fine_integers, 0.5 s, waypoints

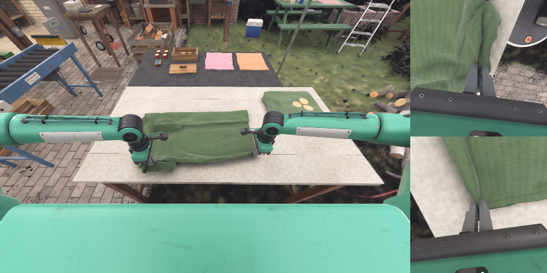R 454 -245 41, -2 2 -100, 100 1 -2, 4. L 387 238 77, -9 0 -100, -99 -8 9, 6. Base. Head 0 54. Camera 127 0 627, 58 0 -81, 0 -100 0
45441,-24494,4132,-21917,-22149,48,440,38677,23837,7740,22638,-20855,-1079,562,0,0,0,7,9434

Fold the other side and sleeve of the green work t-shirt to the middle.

47662,-24500,6132,-21198,-21607,965,665,43299,23894,12155,22085,-20459,-2036,696,1,-3,1,0,9413
